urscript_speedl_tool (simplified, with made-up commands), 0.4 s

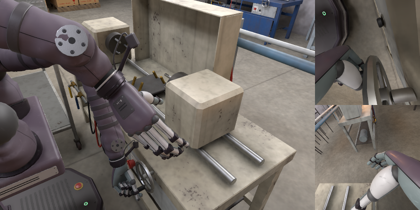R 28 330 404, 59 68 43, 36 25 -90, 114, tips 15 -24 137, 21 109 141, 4 109 141, -13 110 136, -28 111 118. L -74 792 511, 63 41 -66, 40 -90 -18, 0, tips 7 -46 134, 18 -30 132, 7 -40 65, -9 -36 57, -23 -36 52. Camera 1301, 0 57 82, 100 0 0

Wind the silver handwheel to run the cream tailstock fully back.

right: speedl(in_tool([0.000, 0.005, 0.000, 0.00, 0.00, 0.00]), a=5)
right: rq_move(0)
right: set_thumb([0.000, 0.000, 0.000])
right: set_index([0.000, 0.000, 0.000])
right: set_middle([0.000, 0.000, 0.000])
right: set_ring([0.000, 0.000, 0.000])
right: set_little([0.000, 0.000, 0.000])
left: speedl(in_tool([-0.050, 0.195, -0.009, 0.00, 0.00, 0.00]), a=5)
left: rq_move(255)
left: set_thumb([-0.001, 0.001, 0.001])
left: set_index([0.000, 0.002, -0.005])
left: set_middle([0.000, 0.000, 0.000])
left: set_ring([0.000, 0.000, 0.000])
left: set_little([0.000, 0.000, 0.000])
